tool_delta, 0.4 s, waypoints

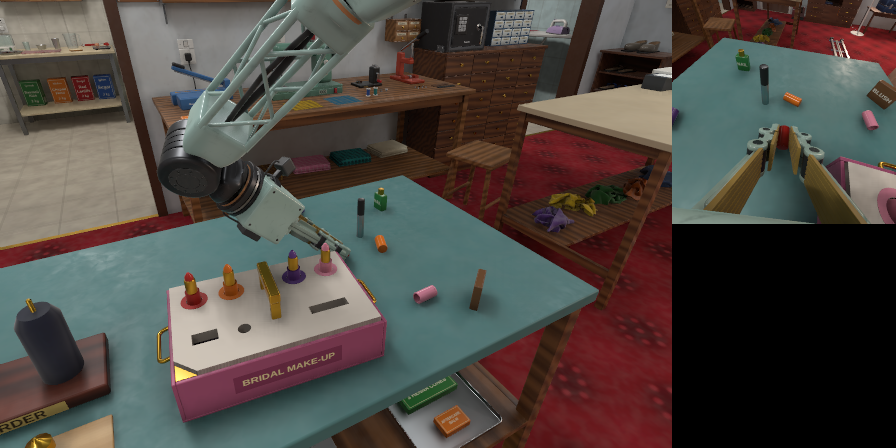R -3 447 669, 61 71 37, 51 0 -86, 20. Camera 478, 0 50 86, 100 0 0

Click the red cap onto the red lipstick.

R515503458503488495491
